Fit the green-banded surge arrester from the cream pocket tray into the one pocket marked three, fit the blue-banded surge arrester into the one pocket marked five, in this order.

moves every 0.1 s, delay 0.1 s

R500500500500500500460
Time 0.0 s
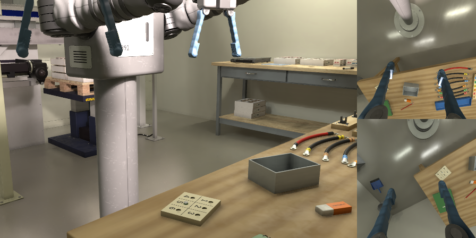C512 R461507392500600500592500540124e495472462 L529512502500600500592500540124e570452575

R505504501499500500460
R513511502498500499460
R525522505497500499500
R535532507497500498460
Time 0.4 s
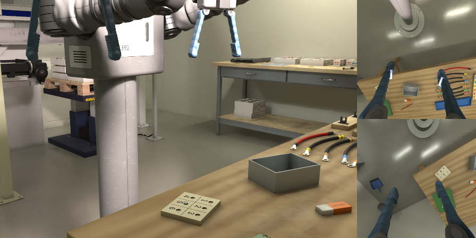C512 R464510392501600498592500540085e497476464 L529512502500600500592500540124e570452575

R543540509497499498460
R547544510497500498460
R549545511497500498463
R550545511497500498500
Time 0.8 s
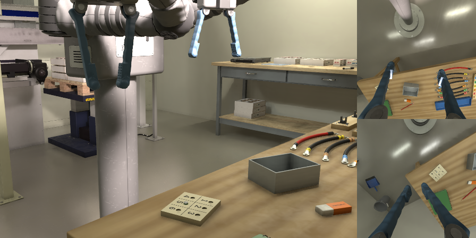C512 R478523395502600495592500540015e501491471 L529512502500600500592500540124e570452575

R550545511496499498500
R550546510496499498500
R547548510496499498500
R544551510497500498494
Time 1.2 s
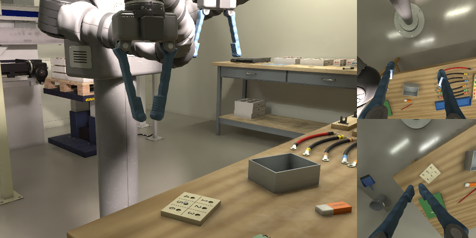C512 R494537397503599490592501540013e500510478 L529512502500600500592500540124e570452575

R536552508497500497500
R526551506497499497500e473561506
R516544503497499497500
R509534502497499497500
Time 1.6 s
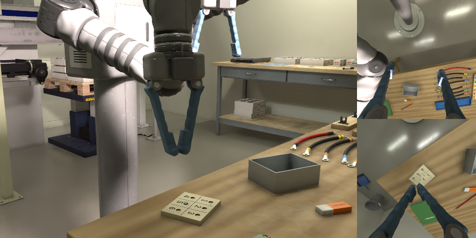C512 R504552399505599487591501541004e493528481 L529512502500600500592500540124e570452575

R505522501497500498500
hold
R501505500499500499500
hold
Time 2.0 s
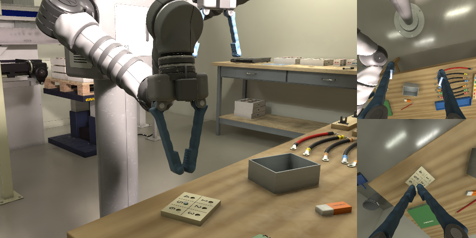C512 R505558400507599484591500541004e489535481 L529512502500600500592500540124e570452575

hold
hold
R501506499
R502513498
R504524497
